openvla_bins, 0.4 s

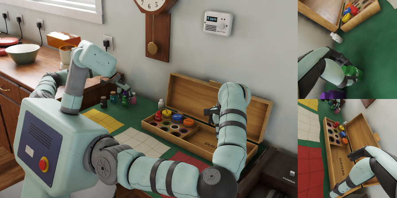R 229 106 977, 0 89 45, -5 -45 89, 81, tips 13 -10 103, 18 89 104, 3 90 105. L -133 4 1538, 0 90 45, -99 -7 14, 24, tips 12 -21 104, 18 -57 105, 3 -58 105. Base. Camera 733, 0 -89 -45

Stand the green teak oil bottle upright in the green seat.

128 128 128 128 128 128 255 128 128 128 128 128 128 128 128 128 128 117 122 128 128 128 29 128 128 128 128 128 128 128 128 128 128 128 128
